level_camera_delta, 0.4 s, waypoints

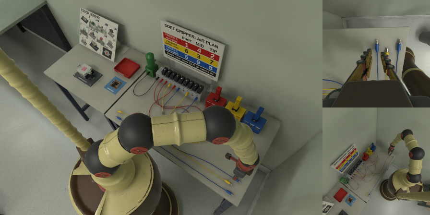R 299 1229 307, 0 100 -1, -59 0 -81, 27. Base. Camera 2135, -7 85 52, 100 9 0

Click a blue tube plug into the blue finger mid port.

R501539497501502500500
